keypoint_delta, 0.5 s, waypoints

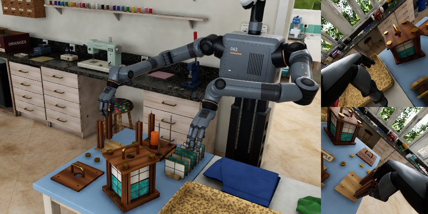R -254 640 1494, 0 100 0, -50 0 -87, 20, tips 17 27 123, 25 64 124, 6 64 124, -13 40 60. L 168 587 1111, 0 100 0, 53 0 85, 96, tips 17 13 122, 29 -106 123, 6 -107 125, -18 -107 121. Base. Camera 824, 1 37 93, 100 -3 0

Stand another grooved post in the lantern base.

R500396500493500487508500512t502520494i499489496m500490496r500501498 L500500500
